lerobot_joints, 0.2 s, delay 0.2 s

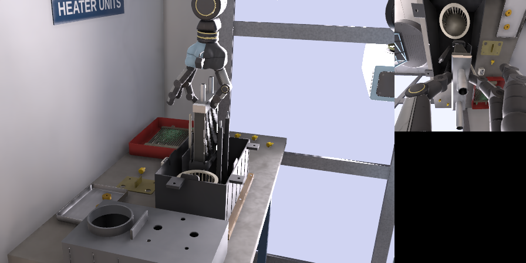R joints -26 33 -17 121 11 25 2, 607 93 308, 5 -7 -100, 100 1 4, 31, tips 0 -28 175, 30 96 176, 0 26 177, -30 95 176. Torso joints 657. Base. Camera 276 1221 651, 28 -89 -35, -95 -30 2
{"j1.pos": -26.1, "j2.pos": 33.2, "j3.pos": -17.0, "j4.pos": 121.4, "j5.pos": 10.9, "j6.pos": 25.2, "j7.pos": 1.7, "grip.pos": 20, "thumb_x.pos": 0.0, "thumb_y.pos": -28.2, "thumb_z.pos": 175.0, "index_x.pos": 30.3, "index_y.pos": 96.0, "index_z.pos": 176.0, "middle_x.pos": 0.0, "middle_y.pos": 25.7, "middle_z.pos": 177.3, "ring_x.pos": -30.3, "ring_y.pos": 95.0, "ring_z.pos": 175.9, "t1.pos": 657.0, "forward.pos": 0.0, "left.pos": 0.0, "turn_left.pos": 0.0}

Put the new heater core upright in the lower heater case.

{"j1.pos": -23.4, "j2.pos": 39.5, "j3.pos": -13.7, "j4.pos": 121.2, "j5.pos": 12.5, "j6.pos": 18.9, "j7.pos": 0.3, "grip.pos": 10, "thumb_x.pos": 0.0, "thumb_y.pos": 4.7, "thumb_z.pos": 160.1, "index_x.pos": 30.3, "index_y.pos": 96.5, "index_z.pos": 175.9, "middle_x.pos": 0.0, "middle_y.pos": -23.4, "middle_z.pos": 150.3, "ring_x.pos": -30.3, "ring_y.pos": 94.6, "ring_z.pos": 176.1, "t1.pos": 657.3, "forward.pos": 0.1, "left.pos": 0.0, "turn_left.pos": 0.0}
